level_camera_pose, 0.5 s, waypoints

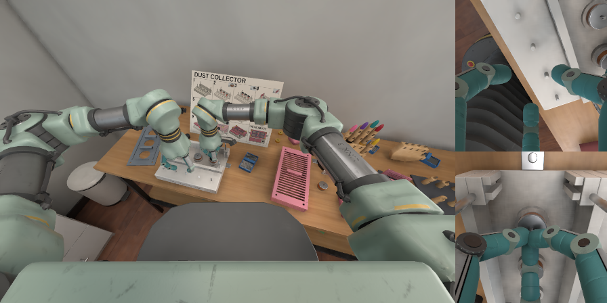R -65 541 397, 0 100 0, -71 0 -71, 0, tips 0 -10 144, 5 1 141, -7 3 143. L -160 462 300, 0 100 0, 18 0 98, 47, tips 0 32 147, 27 -16 146, -27 -16 146. Base. Head 0 52. Camera 592, 0 79 61, 100 0 0
R484635349500600500429500429000t500500500i500500500m500500500 L460616325500600500518500598047t500500500i500500500m500500500 B500500500 E500500

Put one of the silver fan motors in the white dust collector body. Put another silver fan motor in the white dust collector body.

R484636349500600500429500429049t500478503i525516506m479513503
